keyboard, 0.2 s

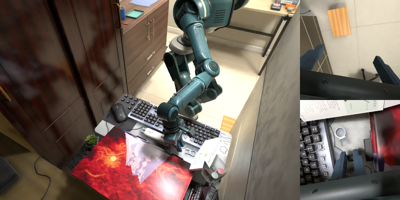R 126 711 402, 31 94 -14, -43 1 -90, 15. L 818 564 992, 0 100 0, 74 0 67, 110. Base. Camera 753, 0 72 69, 100 0 0

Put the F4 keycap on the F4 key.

R> d6 r13 w4 x2
